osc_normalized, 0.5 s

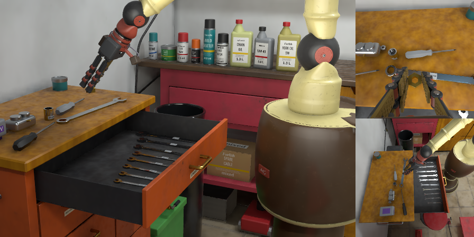R 686 -306 251, 46 -37 -81, -66 -75 -3, 28. Camera 979 1196 602, -35 -89 -30, -93 37 1

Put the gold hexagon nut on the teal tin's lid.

[0.077, -0.743, 0.014, -0.001, 0.002, -0.036, 1.00]
